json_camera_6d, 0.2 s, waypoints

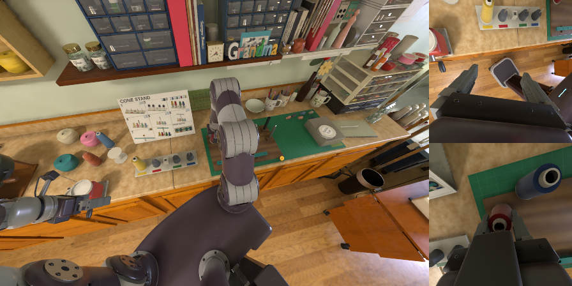R -2 -61 936, -6 26 96, 99 -14 10, 47. L -434 207 521, 25 21 95, 97 -2 -25, 94. Base. Head -38 56. Camera 826, 0 -56 -83
{"right": {"position": [-0.002, -0.061, 0.936], "rotation": [-0.159, -0.955, 0.250, 0.986, -0.139, 0.096], "gripper": 0.047}, "left": {"position": [-0.434, 0.207, 0.521], "rotation": [0.032, -0.978, 0.206, 0.968, -0.021, -0.249], "gripper": 0.094}, "base": [0.000, 0.000, 0.000], "head": [-0.667, 0.978]}

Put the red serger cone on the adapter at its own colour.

{"right": {"position": [-0.002, -0.060, 0.935], "rotation": [-0.167, -0.954, 0.249, 0.984, -0.145, 0.103], "gripper": 0.037}, "left": {"position": [-0.435, 0.207, 0.521], "rotation": [0.032, -0.978, 0.205, 0.968, -0.020, -0.248], "gripper": 0.094}, "base": [0.000, 0.000, 0.000], "head": [-0.667, 0.978]}
